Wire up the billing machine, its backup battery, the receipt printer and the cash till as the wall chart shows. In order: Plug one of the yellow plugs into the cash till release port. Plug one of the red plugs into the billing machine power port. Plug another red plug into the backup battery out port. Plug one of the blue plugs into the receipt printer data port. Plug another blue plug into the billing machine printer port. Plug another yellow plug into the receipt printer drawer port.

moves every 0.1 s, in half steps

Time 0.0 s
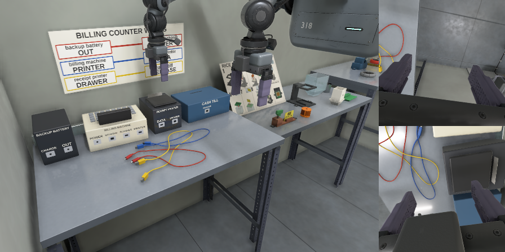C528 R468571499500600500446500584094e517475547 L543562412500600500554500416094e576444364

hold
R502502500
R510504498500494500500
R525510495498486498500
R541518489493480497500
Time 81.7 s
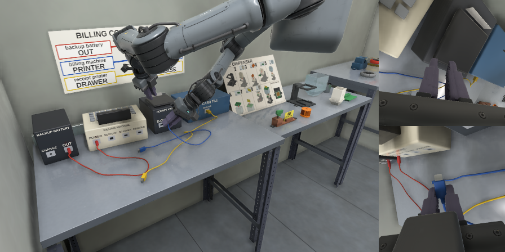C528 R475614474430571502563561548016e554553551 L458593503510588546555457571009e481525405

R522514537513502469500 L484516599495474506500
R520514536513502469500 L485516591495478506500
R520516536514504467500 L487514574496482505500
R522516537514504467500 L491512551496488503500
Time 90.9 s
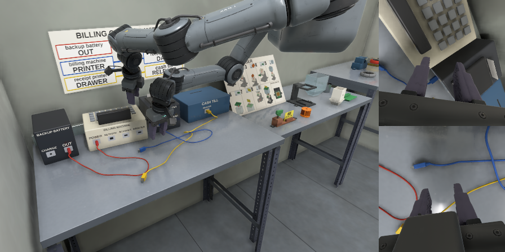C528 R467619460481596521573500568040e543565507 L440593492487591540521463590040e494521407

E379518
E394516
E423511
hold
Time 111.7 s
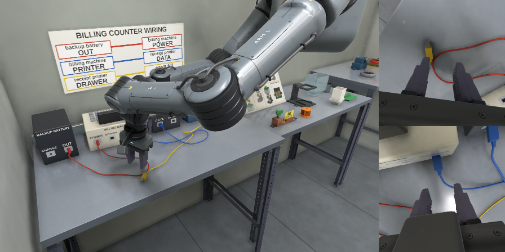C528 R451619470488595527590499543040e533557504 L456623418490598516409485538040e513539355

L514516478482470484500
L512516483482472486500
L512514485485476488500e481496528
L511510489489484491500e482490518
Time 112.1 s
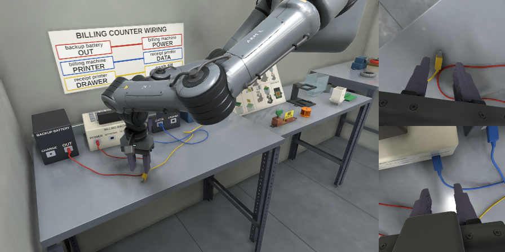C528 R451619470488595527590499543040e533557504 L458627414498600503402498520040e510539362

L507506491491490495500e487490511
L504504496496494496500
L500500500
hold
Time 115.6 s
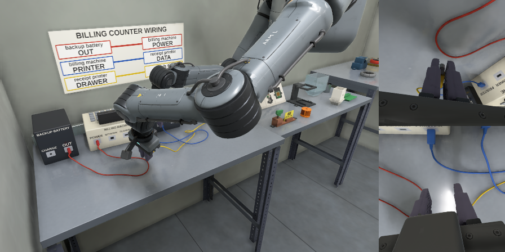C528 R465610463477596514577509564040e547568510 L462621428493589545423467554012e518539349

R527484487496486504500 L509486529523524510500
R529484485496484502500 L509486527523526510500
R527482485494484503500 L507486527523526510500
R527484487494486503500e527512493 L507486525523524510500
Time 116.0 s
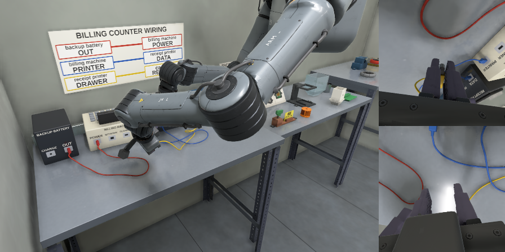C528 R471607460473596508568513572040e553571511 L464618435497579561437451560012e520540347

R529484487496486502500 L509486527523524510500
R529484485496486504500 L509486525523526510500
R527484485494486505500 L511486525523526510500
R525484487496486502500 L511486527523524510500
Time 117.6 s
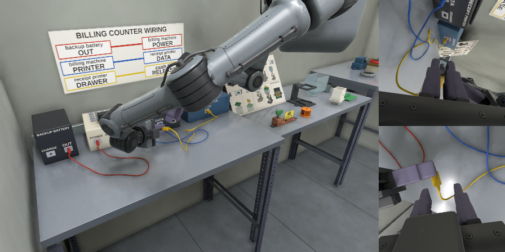C528 R484599454468595495550521584040e566576509 L473608456542528586501405530012e504538373

L510492515519520508500
L507494511515516507500
L505498508508510503500
L502500504
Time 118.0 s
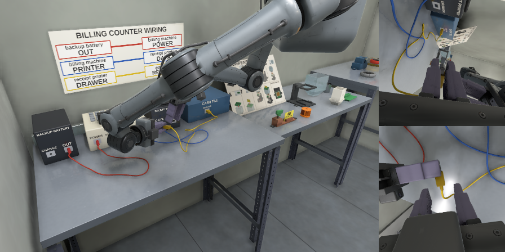C528 R484599454468595495550521584040e566576509 L475607458550522584507403521012e500536383

hold
L500500500500500500500
hold
R500502500
R496516498
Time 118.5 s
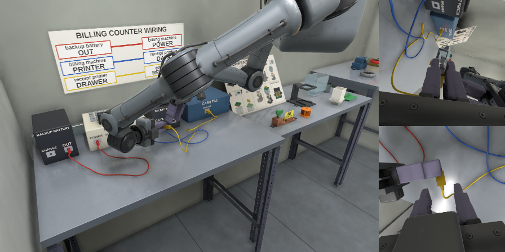C528 R484599454468595495550521584040e566576509 L475607458550522584507402521012e500536383

R490528497498498500500
R488530497
R490528499
R492526499
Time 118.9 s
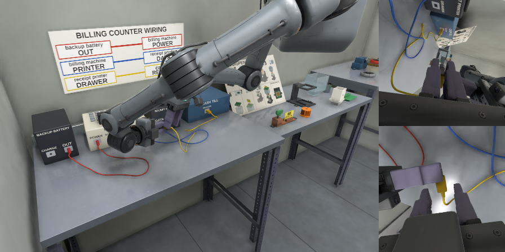C528 R481605453468594494549522584040e565575512 L475607458550522584507402521012e500536383

R494522499
R496512498
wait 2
R500500500500500500460
hold
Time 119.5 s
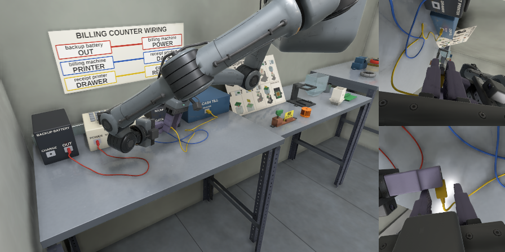C528 R480609453468594494549522584040e563575513 L475607458550522584507403521012e500536383

hold
hold
hold
hold
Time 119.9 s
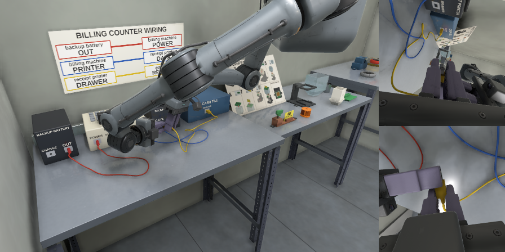C528 R480609453468594494549522584016e563575513 L475607458550522584507403521012e500536383

hold
hold
hold
hold
L500500500500500500528
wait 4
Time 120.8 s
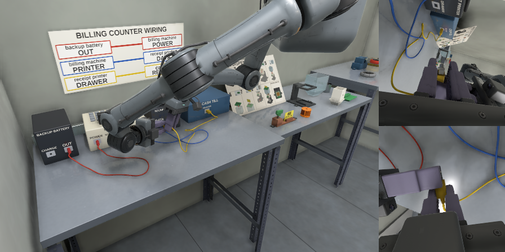C528 R480609453468594494549522584016e563575513 L475607458550522584507403521027e500536383

hold
hold
hold
L495498492
L488494479
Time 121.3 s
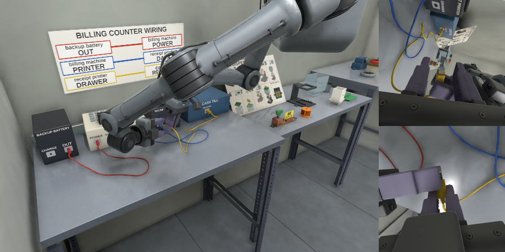C528 R480609453468594494549522584016e563575513 L474607458550522584507403521040e500535383

L478490464
L471488451
R499502508502504500500 L473488453500502500500
R494504519504508498500 L478490464
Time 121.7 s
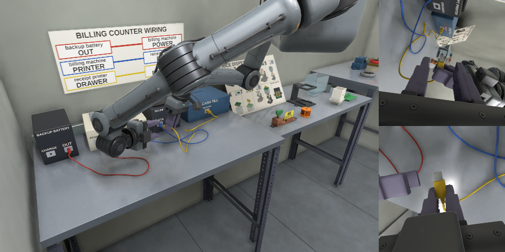C528 R480609453468594495550522584016e563575514 L469604448550522584507403521040e498532383

R488510535506514495500 L488494481
R483514552508522495500 L495498492
R483518564509528493500
R479520573511532493500
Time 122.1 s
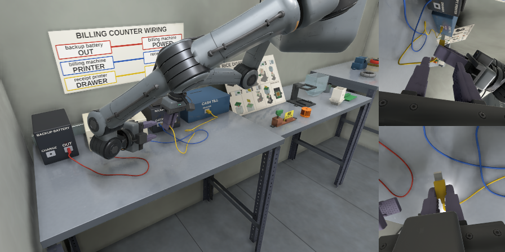C528 R477612464472596505564515576016e561575516 L467604446550522584507403521040e498531383

R477520573511532493500
R480520575511532493500
R481518570511530493500
R482516562509528493500
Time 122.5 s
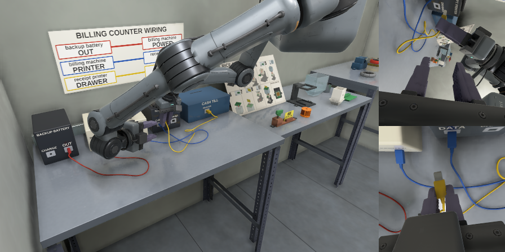C528 R473616480480596519581505559016e557573520 L467604446550522584507403521040e498531383

R485512550508522495500
R490508535506516497500
R494506521504510498500
hold
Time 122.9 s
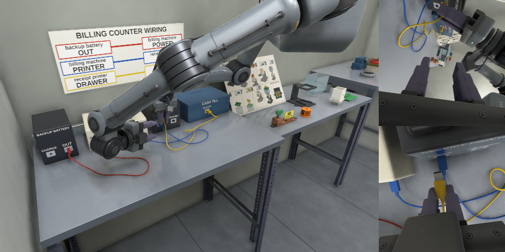C528 R470618489486596525588500548016e554572521 L467604446550522584507403521040e498531383

hold
hold
hold
R513508509
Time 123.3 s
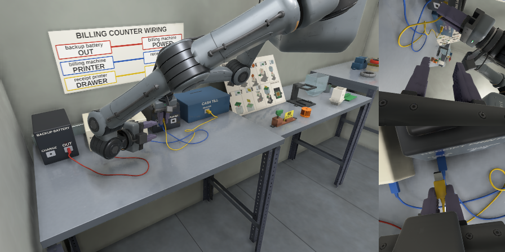C528 R470618489486596525588500547016e554572521 L467604446550522584507403521040e498531383

R526520519
R541530528
R548534533
R546536533
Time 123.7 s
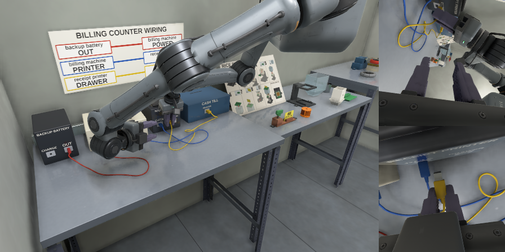C528 R478624494486596525588500547016e562574527 L467604446550522584507403521040e498531383

R542532532
R531524527502498500500
R516516522
R506510517500500500500
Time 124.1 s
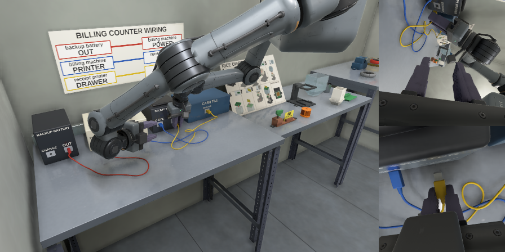C528 R485630500486596526588500548016e569575533 L467604446550522584507403521040e498531383

R500504516
R495500515
R493500513
R493500513
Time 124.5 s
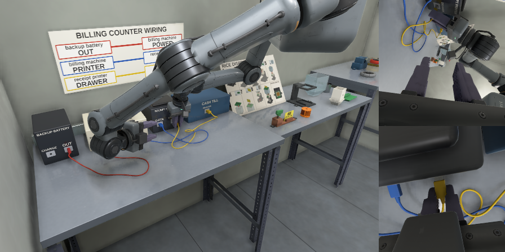C528 R484630504486596526588500548016e570575534 L467604446550522584507403521040e498531383

R493498511502500502500
R495500509
hold
hold
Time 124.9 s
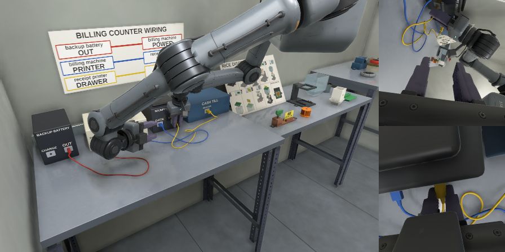C528 R483630505485595526588500548016e570575535 L467604445550522584507403521040e498531383

hold
R493498511
R490496519502500502500
R486494524
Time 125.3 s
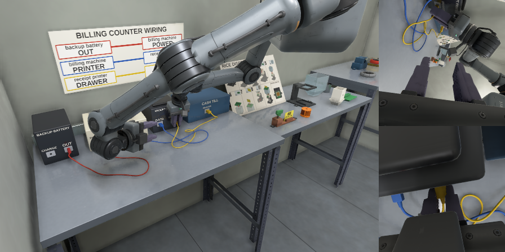C528 R483630506485595526588500548016e570575535 L468604445550522583507403521040e498531383

R485492526504500502500
R484492522504500504500 L496498502
hold
hold
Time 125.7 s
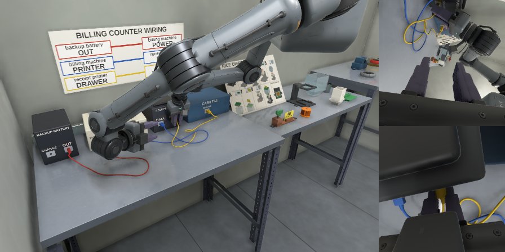C528 R483630508486595527588499548016e570575535 L468604445551522583507403521040e498531383

hold
R482490516502496504500
R482490522502494504500
R483490526502492504500
R483490526502494504500
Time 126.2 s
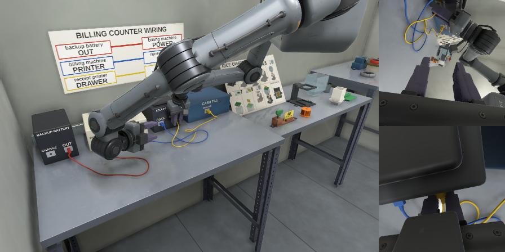C528 R483630509485595526586499552016e571575536 L468604445550522583507403521040e498531383

R483490526
hold
hold
R479490530505500506500
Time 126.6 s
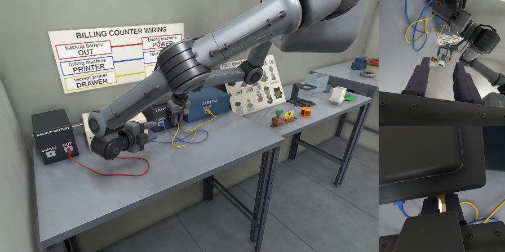C528 R483630509484596525585500553016e572575536 L468604445550522583507403521040e498531383

R477488534505498506500
R477488535505500506500
hold
hold
R484492524504500504500
